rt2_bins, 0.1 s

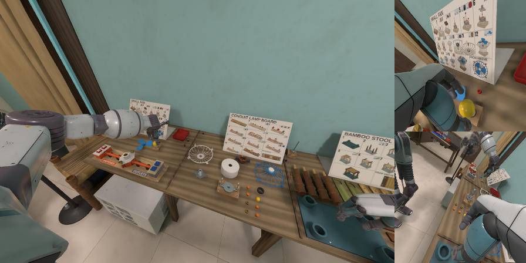R 486 -429 1020, 0 -1 -100, 8 100 -1, 27, tips 21 25 154, 22 91 155, 9 55 92. L 742 594 897, 1 0 -100, -50 -87 0, 60, tips 21 -17 154, 34 -97 155, 9 -97 155. Base. Camera 130 29 1550, 76 27 -60, 34 -94 0

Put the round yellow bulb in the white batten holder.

0 128 128 128 128 128 128 197 128 128 128 128 128 128 128 128 128 129 128 122 128 128 128 128 128 128 128 128 128 128 128 128 128 128 128 128
